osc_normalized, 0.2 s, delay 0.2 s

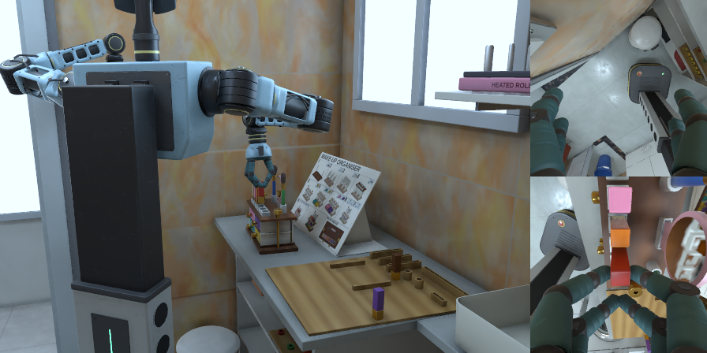R 447 -143 214, -15 -14 -98, 56 -83 4, 14, tips 18 -13 131, 19 17 131, -19 6 131, -19 -5 131. L 353 336 451, 0 0 -100, 0 -100 0, 112, tips 19 66 131, 19 -66 131, -19 -66 131, -19 66 131. Base. Camera -952 -696 568, 91 35 -21, 36 -93 -1

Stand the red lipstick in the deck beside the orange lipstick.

[-0.002, -0.004, -0.023, 0.012, -0.001, 0.000, 0.99, 0.000, 0.000, 0.000, 0.000, 0.000, 0.000, 0.000, 0.000, 0.000, 0.000, 0.000, 0.000, 0.000, 0.000, 0.000, 0.000, 0.000, 0.000, -1.00, 0.000, 0.000, 0.000, 0.000, 0.000, 0.000, 0.000, 0.000, 0.000, 0.000, 0.000, 0.000, 0.000, 0.000, 0.000]
